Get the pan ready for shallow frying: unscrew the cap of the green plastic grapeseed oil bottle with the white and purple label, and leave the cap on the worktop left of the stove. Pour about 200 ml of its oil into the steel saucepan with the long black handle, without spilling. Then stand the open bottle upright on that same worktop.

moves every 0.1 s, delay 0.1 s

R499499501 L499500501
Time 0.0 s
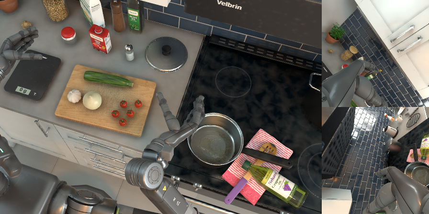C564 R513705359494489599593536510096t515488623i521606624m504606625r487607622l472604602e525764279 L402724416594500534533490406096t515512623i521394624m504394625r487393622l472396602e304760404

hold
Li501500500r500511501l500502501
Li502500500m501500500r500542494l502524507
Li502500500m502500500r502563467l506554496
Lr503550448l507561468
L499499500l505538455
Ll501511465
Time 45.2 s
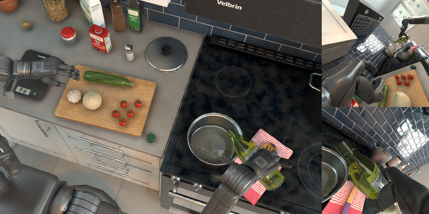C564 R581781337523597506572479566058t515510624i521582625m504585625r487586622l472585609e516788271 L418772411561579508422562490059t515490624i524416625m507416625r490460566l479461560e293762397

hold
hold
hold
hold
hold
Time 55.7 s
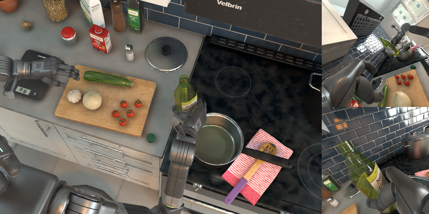C564 R521772389464553577588492547058t517510624i520582625m503584625r488586622l472586610e502814297 L418772411561579508422562490059t515490624i524416625m507416625r490460566l479461560e293761397

R465526527507500507500
R471533522506500505500
R479538516505501504500
R486539510503501503500
R492535505502500502500
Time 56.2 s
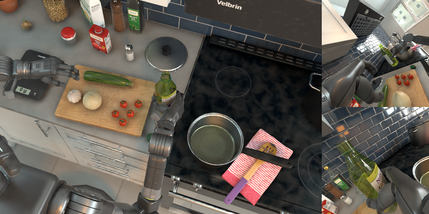C564 R502787405460538583589495545058t517510624i520582625m503584625r488586622l472586610e483827301 L418772411561579508422562490059t515490624i524416625m507416625r490460566l479461560e293761397

R497530501
R500521499
R500513499
R500505499
R500501499
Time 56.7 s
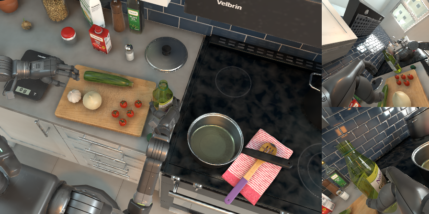C564 R500800406459535584589496545058t516510624i520582625m503584625r488586622l472586610e475831295 L418772411561579508422562490059t515490624i524416625m507416625r490460566l479461560e293761397

hold
hold
hold
hold
R500499500
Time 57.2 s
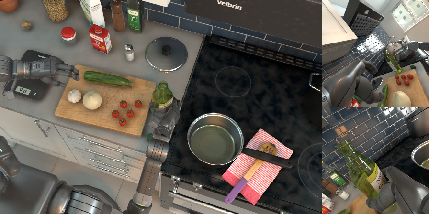C564 R500801406459536584589496545058t516510624i520582625m503584625r488586622l472586610e474831294 L418772411561579508422562490059t515490624i524416625m507416625r490460566l479461560e293761397

R501499500
hold
hold
hold
R499499499
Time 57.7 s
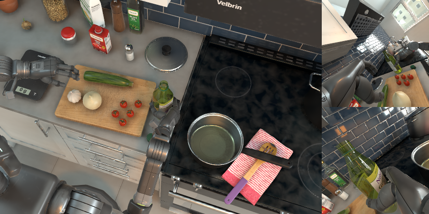C564 R501801406459536584589496545058t516510624i520582625m503584625r488586622l472586610e475831295 L418772411561579508422562490059t515490624i524416625m507416625r490460566l479461560e293761397

R499501499500500499500
R499504499499500499500
R499505499
R499505499
R500505499
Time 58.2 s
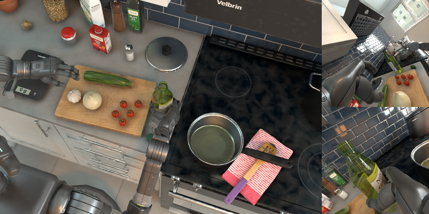C564 R500803406459537584589496545058t516510624i520582625m503584625r488586622l472586610e474832294 L418772411561579508422562490059t515490624i524416625m507416625r490460566l479461560e293761397

R500505500
R500499499
R500498499
hold
hold
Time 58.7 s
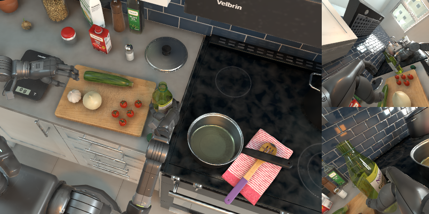C564 R500804406459537584589496545058t517510624i520582625m504584625r488586622l472586610e474832293 L418772411561579508422562490059t515490624i524416625m507416625r490460566l479461560e293761397

hold
hold
Rt502538491i500479497m501488498
R500499500t500519498i500490499m500494499r500498500
Rt500499500i500500501m499500500r500501500
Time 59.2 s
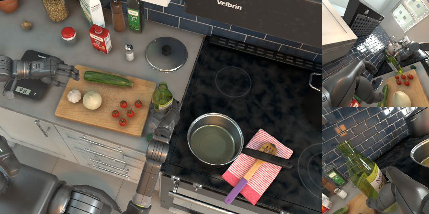C564 R500804406459537584589496545058t517510624i520582625m504584625r488586622l472586610e474832293 L418772411561579508422562490059t515490624i524416625m507416625r490460566l479461560e293761397

Ri500501500m500501500l500501500
Rt500499500i500502500m500502500r500502500l500502500
Rt500499500i500502500m500502500r500503500l500501500
Rt500498500i500503500m500503500r500504500l500502500
Rt500492500i500508500m500508500r500509500l500508497
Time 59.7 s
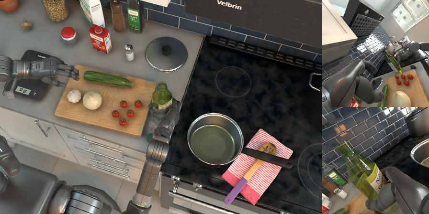C564 R500804406459537584589496545064t516507624i520585626m503586625r488588622l471588610e474832294 L418772411561579508422562490059t515490624i524416625m507416625r490460566l479461560e293761397

Rt499488500i500513500m501513500r500513500l500512495
Rt499491500i500509500m501510500r500509500
Rt499496500m501503500r500503499l501504498
Rr500498499l501499501
Rm500499500r500498500
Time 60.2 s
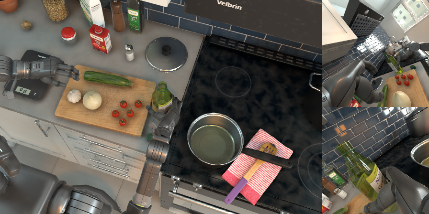C564 R500803406459537584589496545088t515495624i520597626m504599625r487600622l472599605e474832293 L418772411561579508422562490059t515490624i524416625m507416625r490460566l479461560e293761397

R500498498l500499500
R502496496i500501500m500501500l500501499
R504491491t500499500i501502500m500502500r500502500l500503499
R506486487m500501500r500501500l500500501
R508481482t500497500i500503500m500504500r500504500l500501500
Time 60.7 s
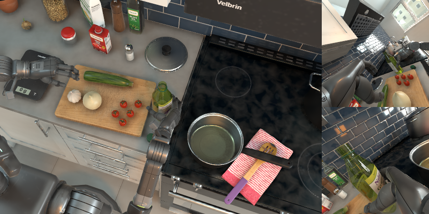C564 R501802404459537584589496545088t515495624i521598626m504598626r487599622l472599605e475831292 L418772411561579508422562490059t515490624i524416625m507416625r490460566l479461560e293761397

R511476478t500498500i500502500m500501500r500501500
R511471476t500496499i500503499m500504499r500504500l500505498
R511467476t500499500i500501500m500501500r500501500l500502499
R512462476t500497499i500503499m500504500r500504500l500504498
R512455476t500501500i500501500m500499500r500500499l500501500
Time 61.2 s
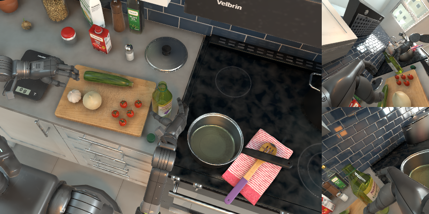C564 R506790393459537584589496545096t515491624i521602625m504602625r487603622l473601604e483827288 L418772411561579508422562490059t515490624i524416625m507416625r490460566l479461560e293761397

R511454477t500497499i500503499m500503500r500503500l500503498
R510458480t500501501i500498501m500499500r500499500l500499500
R507467484t500497499i500501499m500503500r500503500l499502499
R505478490l500501500
R502487494i500503499r500502500
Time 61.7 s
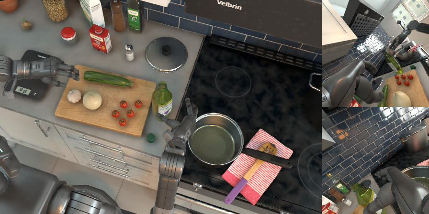C564 R512769382459537584589496545096t515489623i521603625m504604625r487605622l472603603e497818288 L418772411561579508422562490059t515490624i524416625m507416625r490460566l479461560e293761397

Rm500501500l500501500
hold
hold
hold
hold
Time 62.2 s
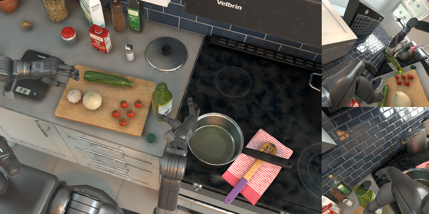C564 R512766381459537584589496545096t515487623i521606624m504606625r487607622l472604602e499816288 L418772411561579508422562490059t515490624i524416625m507416625r490460566l479461560e293761397

R500500501
hold
hold
hold
hold
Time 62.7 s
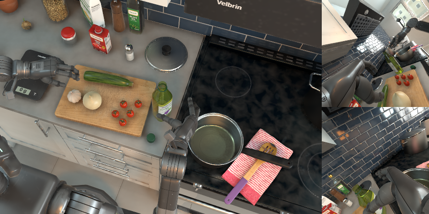C564 R512766381459537584589496545096t515487623i521606624m504606625r487607622l472605602e499816288 L418772411561579508422562490059t515490624i524416625m507416625r490460566l479461560e293761397

hold
hold
hold
hold
hold
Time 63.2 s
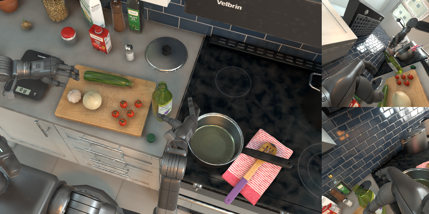C564 R512766381459537584589496545096t515487623i521606624m504606625r487607622l472605602e499816288 L418772411561579508422562490059t515490624i524416625m507416625r490460566l479461560e293761397

hold
hold
hold
hold
hold
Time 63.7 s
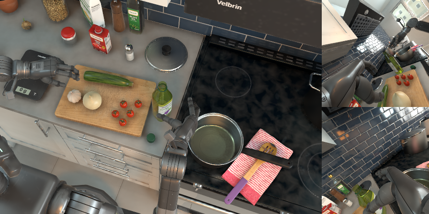C564 R512766381459537584589496545096t515487623i521606624m504606625r487607622l472605602e499816288 L418772411561579508422562490059t515490624i524416625m507416625r490460566l479461560e293761397

hold
hold
hold
hold
hold
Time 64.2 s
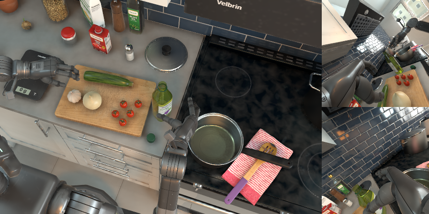C564 R512766381459537584589496545096t515487623i521606624m504606625r487607622l472605602e499816288 L418772411561579508422562490059t515490624i524416625m507416625r490460566l479461560e293761397

hold
hold
hold
hold
hold
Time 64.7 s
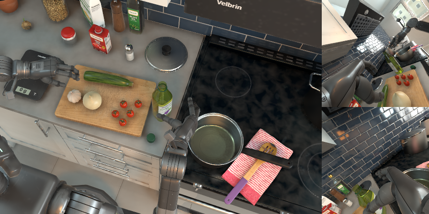C564 R512766381459537584589496545096t515487623i521606624m504606625r487607622l472605602e499816288 L418772411561579508422562490059t515490624i524416625m507416625r490460566l479461560e293761397

hold
hold
hold
hold
hold
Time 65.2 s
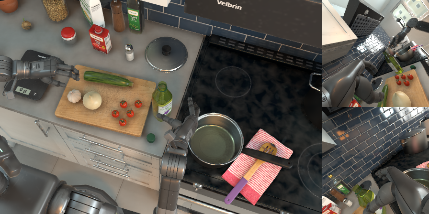C564 R512766381459537584589496545096t515487623i521606624m504606625r487607622l472605602e499816288 L418772411561579508422562490059t515490624i524416625m507416625r490460566l479461560e293761397

hold
hold
hold
hold
hold
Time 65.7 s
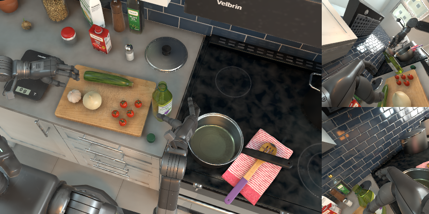C564 R512766381459537584589496545096t515487623i521606624m504606625r487607622l472605602e499816288 L418772411561579508422562490059t515490624i524416625m507416625r490460566l479461560e293761397

hold
hold
hold
hold
hold
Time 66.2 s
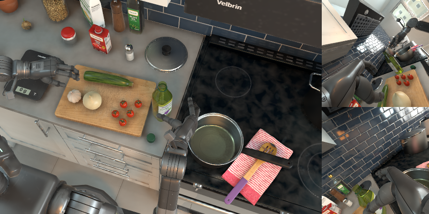C564 R512766381459537584589496545096t515487623i521606624m504606625r487607622l472605602e499816288 L418772411561579508422562490059t515490624i524416625m507416625r490460566l479461560e293761397

hold
hold
hold
hold
hold
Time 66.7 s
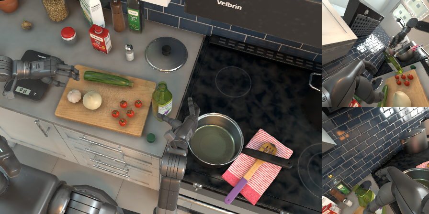C564 R512766381459537584589496545096t515487623i521606624m504606625r487607622l472605602e499816288 L418772411561579508422562490059t515490624i524416625m507416625r490460566l479461560e293761397

hold
hold
hold
hold
hold
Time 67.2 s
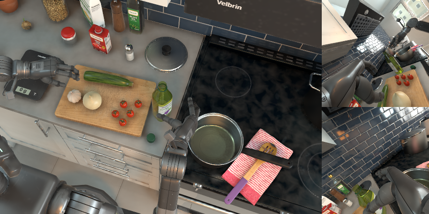C564 R512766381459537584589496545096t515487623i521606624m504606625r487607622l472605602e499816288 L418772411561579508422562490059t515490624i524416625m507416625r490460566l479461560e293761397

done
